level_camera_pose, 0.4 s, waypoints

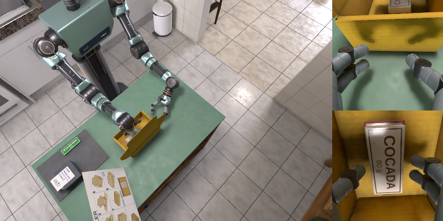R -216 1200 369, 2 100 -2, 74 -3 -67, 61, tips 0 -40 146, 12 38 147, -12 38 147. L -78 1206 506, -46 52 -72, -77 16 61, 50, tips 0 34 146, 12 -33 146, -12 -34 147. Base. Camera 1251, -1 91 41, 100 1 0
R446800342502600498574497433061t500500500i500500500m500500500 L481801377454552428423516561050t500500500i500500500m500500500 B500500500

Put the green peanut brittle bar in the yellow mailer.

R445785342512599489573483434061t500499500i500501500 L480801377454552428423516561050
